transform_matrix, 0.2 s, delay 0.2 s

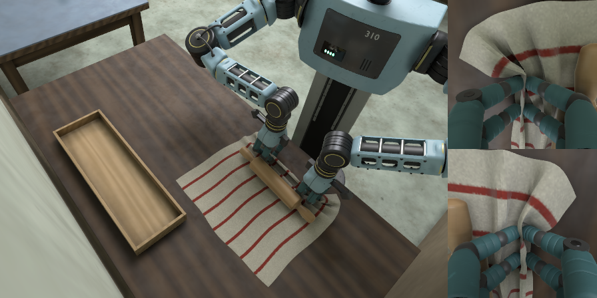R 352 -74 12, 0 0 -100, -96 28 0, 0, tips 18 -9 127, 19 6 127, -19 8 128, -19 -7 128. L 406 99 12, 0 0 -100, 96 -29 0, 0, tips 19 10 128, 19 -5 127, -19 -8 127, -19 8 128. Base. Camera 927 102 818, -51 -30 -81, -56 83 5
right matrix: -0.284 -0.959 0.004 0.352 -0.959 0.284 0.002 -0.074 -0.003 -0.003 -1.000 0.012; gripper: 0.000; thumb: 0.018 -0.009 0.127; index: 0.019 0.006 0.127; middle: -0.019 0.008 0.128; ring: -0.019 -0.007 0.128
left matrix: 0.291 0.957 0.002 0.406 0.957 -0.291 -0.003 0.099 -0.002 0.003 -1.000 0.012; gripper: 0.000; thumb: 0.019 0.010 0.128; index: 0.019 -0.005 0.127; middle: -0.019 -0.008 0.127; ring: -0.019 0.008 0.128
base: 0.000 0.000 0.000

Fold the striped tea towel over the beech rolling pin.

right matrix: -0.286 -0.958 0.001 0.353 -0.958 0.286 -0.003 -0.075 0.002 -0.002 -1.000 0.010; thumb: 0.018 0.010 0.116; index: 0.019 -0.023 0.106; middle: -0.019 -0.023 0.106; ring: -0.019 0.023 0.105
left matrix: 0.291 0.957 -0.001 0.406 0.957 -0.291 -0.001 0.100 -0.001 -0.001 -1.000 0.009; thumb: 0.019 -0.010 0.116; index: 0.019 0.023 0.107; middle: -0.019 0.023 0.106; ring: -0.019 -0.023 0.105
